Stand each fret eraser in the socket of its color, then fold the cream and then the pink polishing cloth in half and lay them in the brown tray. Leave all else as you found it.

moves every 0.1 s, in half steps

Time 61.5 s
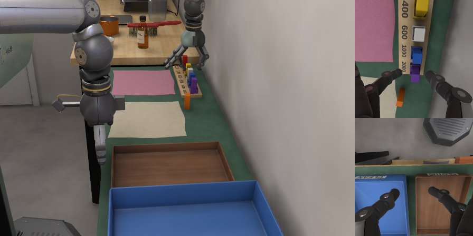C529 R459623442500600500483500599052t500465645i523603629m500534647r477603629e402535398 L518636603500600500600500509041t500530645i523400631m500471647r477400631e449546627

L482510391500516500500
L483512388500516500500i500497497
L484510398500514500500e521500450
L484508413498512501500e519500453
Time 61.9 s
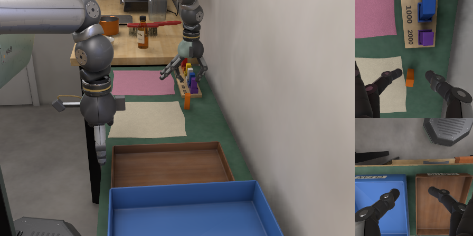C529 R459623442500600500483500599052t500465645i523603629m500534647r477603629e402535398 L515639580500600500600500498041t500530645i523400631m500471647r477400631e453546618

L487506437498508501500e514502462
L492504459499506498500
L494502481
hold
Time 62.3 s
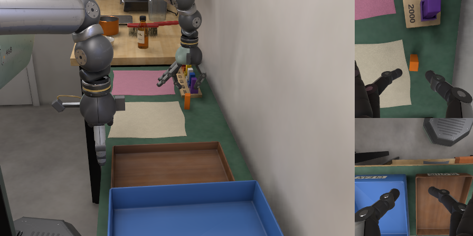C529 R459623442500600500483500599052t500465645i523603629m500534647r477603629e402535398 L513640570501600500600499493041t500530645i523400631m500471647r477400631e455545613

hold
hold
hold
hold
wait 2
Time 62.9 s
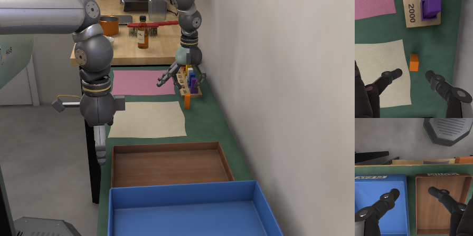C529 R459623442500600500483500599052t500465645i523603629m500534647r477603629e402535398 L513640570501600500600499493041t500530645i523400631m500471647r477400631e455546613

L497514503501498502500t500496500i500498498m500504500r500498498
L497528503t500495500m500506500
L498536501t500495500
L498534501t500495500m500506500
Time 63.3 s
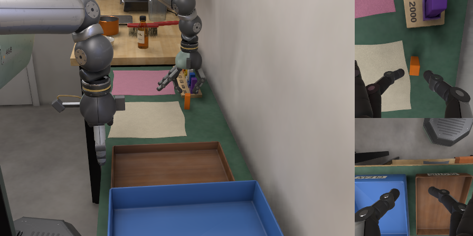C529 R459623442500600500483500599052t500465645i523603629m500534647r477603629e402535398 L513645570500600500600500494032t500526645i523400632m500476647r477400632e456549612

L497532503t500495500m500506500
L497528503t500495500m500506500
L498516501t500495500m500506500
Lt500495500m500506500
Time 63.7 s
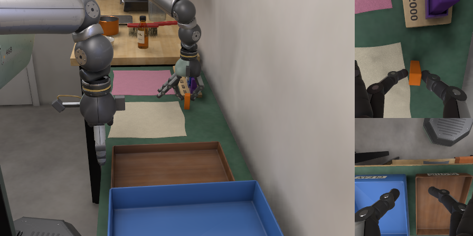C529 R459623442500600500483500599052t500465645i523603629m500534647r477603629e402535398 L513651570500600500600500494020t500521645i523401632m500483647r477400632e457552612

L498498501t500495500m500506500
Lt500499500m500503499
Lt500495498i500498498m500509496r500498498
Lt500490496i500501501m500516493r500501501
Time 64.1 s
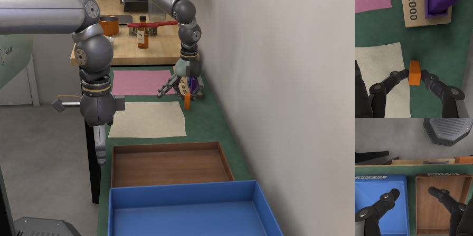C529 R459623442500600500483500599052t500465645i523603629m500534647r477603629e402535398 L513651570500600500600500494016t500519645i523401632m500486647r477401632e457552612

Lt500487494i500505504m500520491r500505504
Li500506505r500506505
Lt500487495i500506505r500506505
Li500505504m500520491r500505504
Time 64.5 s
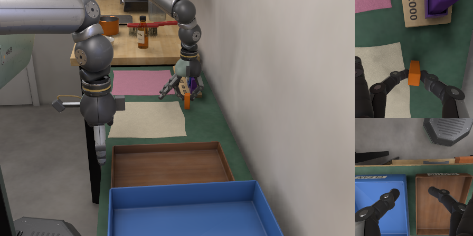C529 R459623442500600500483500599052t500465645i523603629m500534647r477603629e402535398 L513651570500600500600500494014t500518644i523407638m500486647r477407638e457552612

L498494501i500504503r500504503
L496476501
L496454501
L498430501
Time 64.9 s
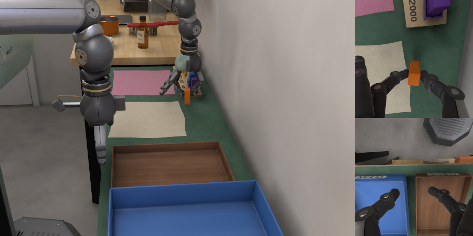C529 R459623442500600500483500599052t500465645i523603629m500534647r477603629e402535398 L513645570500600500600500494014t500518644i523410640m500486647r477410640e456549613

L497418505
L498414520500498500500
L497426540500496500500
L499454580498494501500e477476536
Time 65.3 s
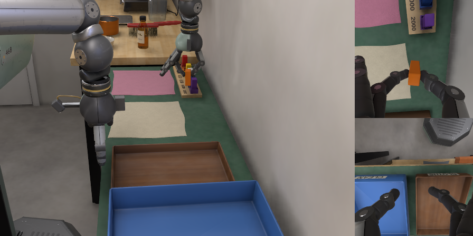C529 R459623441500600500483500599052t500465645i523603629m500534647r477603629e402535398 L513628576500600500600500495014t500518644i523410640m500486647r477410640e453541615

L500484613498492501500
L501498627500492500500
L500502632502492499500
L499500628500492500500
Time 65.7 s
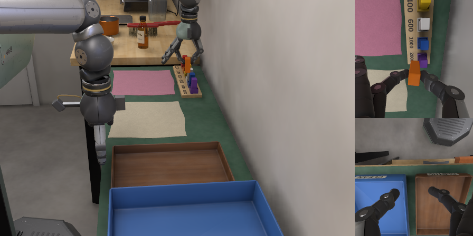C529 R459623442500600500483500599052t500465645i523603629m500534647r477603629e402535398 L514628604500600500600500502014t500518644i523410640m500486647r477410640e446541629

L497498624500492500500
L500498625502492499500
L501500627502492499500e487506520
L498500626502492499500e494508514
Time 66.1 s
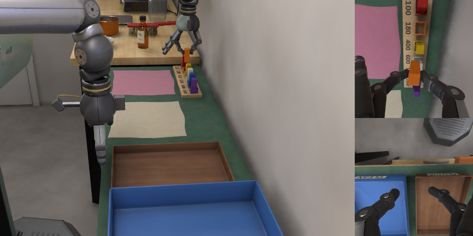C529 R459623442500600500483500599052t500465645i523603629m500534647r477603629e402535398 L514628631500600499600500507014t500518644i523410640m500486647r477410640e441542637

L498502620500492500500e500512506
L500526590500494500500
L500548554502496499500
L499552523
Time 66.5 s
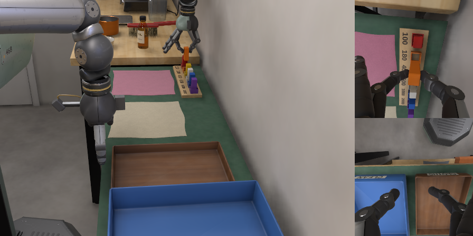C529 R459623442500600500483500599052t500465645i523603629m500534647r477603629e402535398 L514635648500600499599501511014t500518644i523410640m500486647r477410640e441547639

L497542505
L498522499
L497506497
hold
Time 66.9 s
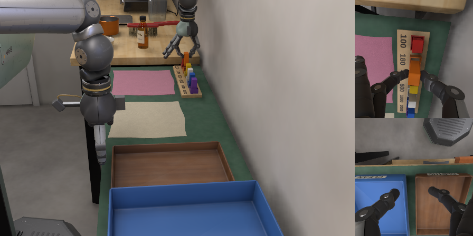C529 R459623442500600500483500599052t500465645i523603629m500534647r477603629e402535398 L514640648500600500599500511014t500518644i523410640m500486647r477410640e442550640

hold
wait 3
L497496497
hold
hold
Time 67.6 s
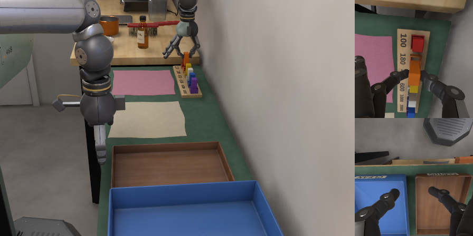C529 R459623442500600500483500599052t500465645i523603629m500534647r477603629e402535398 L514640648500600500599500511014t500518644i523410640m500486647r477410640e441550640

hold
L500500500499498498500
L501504502501496498500
L499512502
L498518501
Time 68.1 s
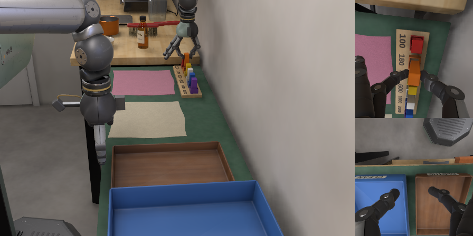C529 R459623442500600500483500599052t500465645i523603629m500534647r477603629e402535398 L515641648501600500599499513014t500518644i523410640m500486647r477410640e441551640

L498522499
L498524499e511526497
L498518499
L498512501
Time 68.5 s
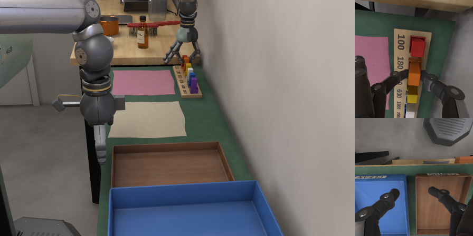C529 R459623442500600500483500599052t500465645i523603629m500534647r477603629e402535398 L515646648501600500599499513014t500518644i523410640m500486647r477410640e442554641

L498504501
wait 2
Lt500494498m500510496
L498496499t500499500m500501500
Lt500501500m500499500
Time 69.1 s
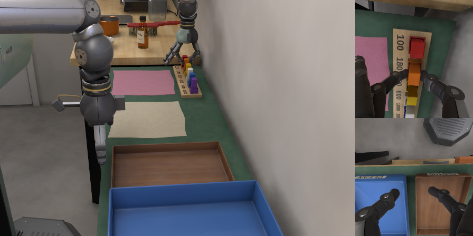C529 R459623442500600500483500599052t500465645i523603629m500534647r477603629e402535398 L515647648501600500599499513015t500518645i523410640m500485647r477410640e442555641

hold
Lt500501499m500500499
Lt500501500
Lt500505500i500499499m500496500r500499499
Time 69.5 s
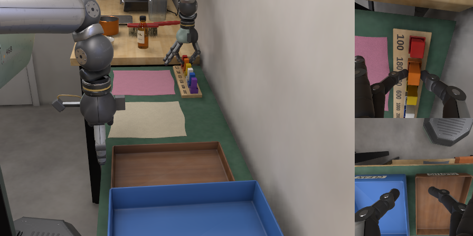C529 R459623442500600500483500599052t500465645i523603629m500534647r477603629e402535398 L515647648501600500599499513019t500520644i523410640m500483647r477410640e442555641

Lt500510500i500493495m500489500r500493495
Lt500512500i500491493m500488500r500491493
Lt500508500i500493494r500492494
Lt500503500m500496500
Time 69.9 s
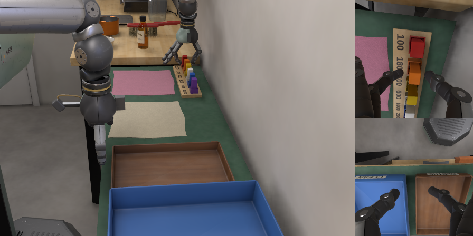C529 R459623442500600500483500599052t500465645i523603629m500534647r477603629e402535398 L515647648501600500599499513040t500530645i523405636m500472647r477405635e442555641

R497500503 L496494499i500496496r500496497
R497502524 L496474499t500504500i500495496m500496500r500496496
R494504550 L497452497t500505500m500495500r500496496
R490506578500502500500 L496436487500506500500i500495496
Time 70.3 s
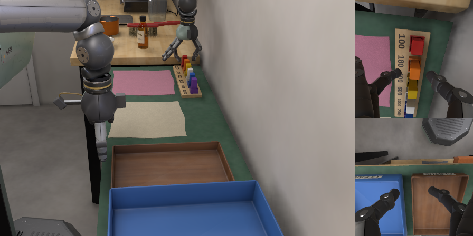C529 R459623447500600500483500599052t500465645i523603629m500534647r477603629e405534400 L515642648501600500599499513046t500533645i523405636m500469647r477403634e441552641

R491508601e559480549 L495434468500516500500m500497500r500493494
R489510618502502499500e567478563 L488456426501536502500i500496497
R487512629502502499500e575480576 L483480388501554502500i500496497r500496496
R487512629e575486584 L482496370500562500500i500496497
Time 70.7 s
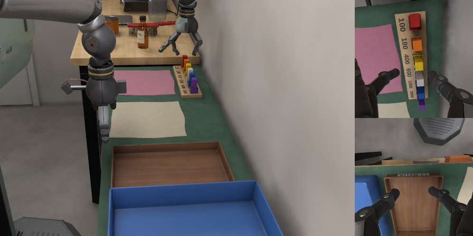C529 R457625472500600500485501599052t500465645i523603629m500534647r477603629e419529413 L513633634500600500599500488051t500535645i523401633m500466647r477398629e440545640

R488512629502502499500e573490591 L482496363500564500500i500496496
R487512629502504499500e569496598 L480498362500566500500
R487510629e563500604 L480496362498566501500
R487510629502502501500e556504611 L480498364498564501500r500499500
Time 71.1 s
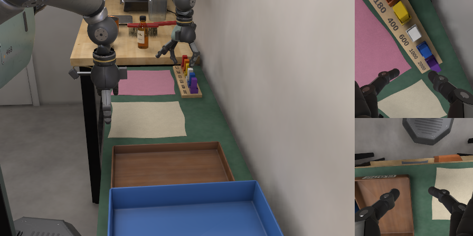C529 R455628500500600499487501599052t500465645i523603629m500534647r477603629e434528435 L509633604500600500582500442051t500535645i523398630m500466647r477398629e443541634

R488510627502502501500e548508613 L481496366500564500500
R488512627502502499500e539512616 L481498366500564500500
R486512627502502499500e531516618 L480498364500564500500
R486512627502502499500e521518619 L480498364500564500500
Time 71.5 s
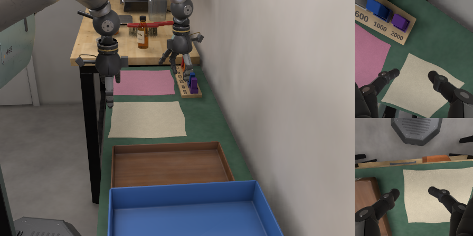C529 R453631528500600499489501599052t500465645i523603629m500534647r477603629e442530461 L506633575500600500545500411051t500535645i523398629m500466647r477397629e449537620

R487516619502502499500e512522611 L481502372500560500500
R490536584 L485526402500546500500
R493554548 L492548438498528501500
R497556518 L496556472498512501500
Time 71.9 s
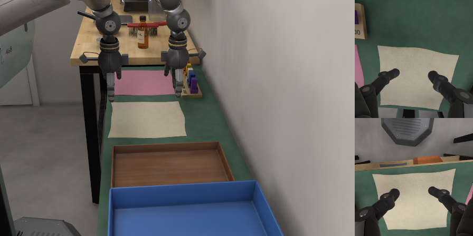C529 R451639547500600499489501599052t500465645i523603629m500534647r477603629e445536481 L503638554500600500512500401051t500535645i523398629m500466647r477397629e455539605

R499548502 L498546492
R498526499 L498526501
hold
hold
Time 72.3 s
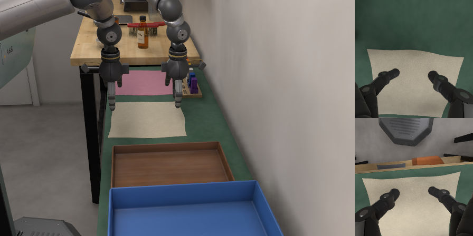C529 R451646548500600500489500599052t500465645i523603629m500534647r477603629e446540482 L503645553500600500510500401051t500535645i523398629m500466647r477397629e456543605

L495496497
hold
hold
R501498496
